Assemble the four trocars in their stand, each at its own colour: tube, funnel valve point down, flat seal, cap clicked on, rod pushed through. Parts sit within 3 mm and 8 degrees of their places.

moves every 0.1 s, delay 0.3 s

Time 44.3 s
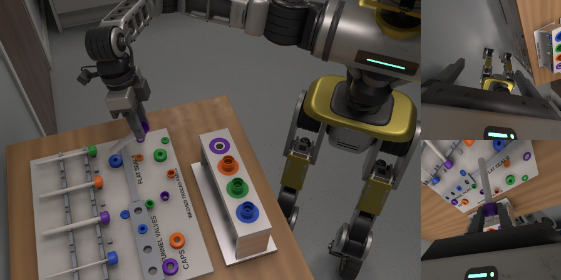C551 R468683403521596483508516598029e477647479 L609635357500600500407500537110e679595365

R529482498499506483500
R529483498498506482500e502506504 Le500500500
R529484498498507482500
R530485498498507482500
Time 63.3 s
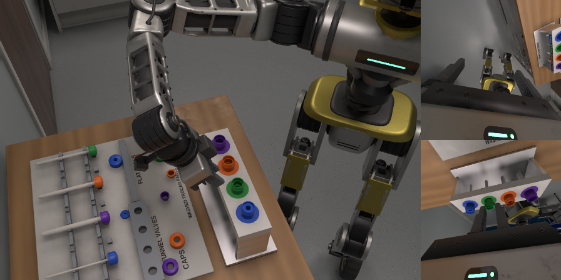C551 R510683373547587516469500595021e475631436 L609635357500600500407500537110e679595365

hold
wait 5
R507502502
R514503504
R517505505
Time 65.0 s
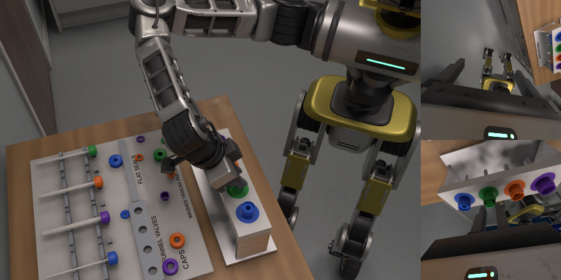C551 R520688374547587516469500595021e475632435 L609635357500600500407500537110e679595365

R501501500
R501500499
hold
R500501499
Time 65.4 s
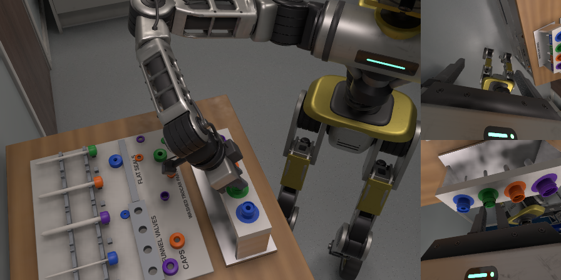C551 R520689375547587515469500595021e475632435 L609635357500600500407500537110e679595365

R499501500500500500510
R499501500500500500507
hold
hold
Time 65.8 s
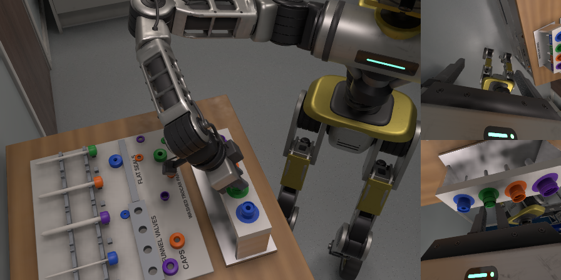C551 R521689374547587516469500595021e475632435 L609635357500600500407500537110e679595365

hold
hold
R500491501
R497484503
R484489511
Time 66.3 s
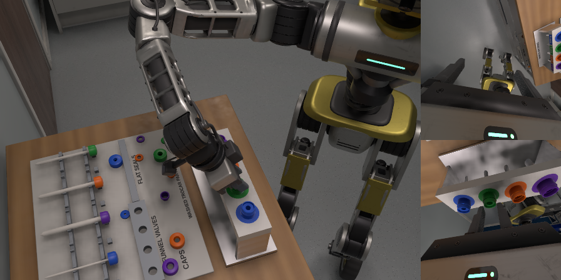C551 R520689374547587516469500595028e475632435 L609635357500600500407500537110e679595365

R471501520
R464512526e494510531
R464518526e495512530
R465522525e497512526
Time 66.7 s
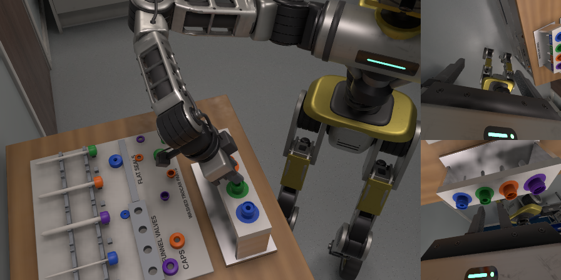C551 R516685378547587515469500595028e475632438 L609635357500600500407500537110e679595365

R465525525
R465526525
R467527524
R469529522
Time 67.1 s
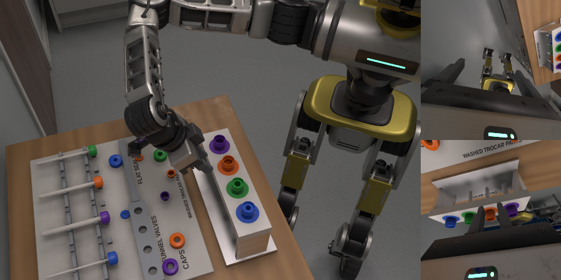C551 R501693389548587515469500595028e472637451 L609635357500600500407500537110e679594365

R472530520
R479527515
R487521509
R494512504
